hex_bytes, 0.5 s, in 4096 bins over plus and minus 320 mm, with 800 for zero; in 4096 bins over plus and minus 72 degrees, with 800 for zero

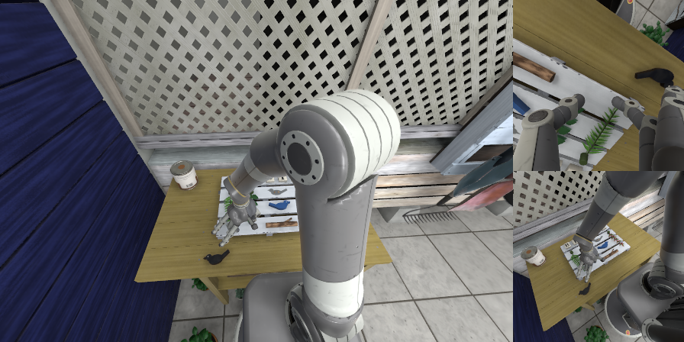R -55 706 359, 0 100 0, -87 0 -50, 47, tips 0 -36 176, 30 116 164, 0 34 178, -30 125 157. Base. Camera 810, 0 71 70, 100 0 0

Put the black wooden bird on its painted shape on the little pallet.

88EAEC83B8047FD1A9B06800800800800800800800800800800800800800800800
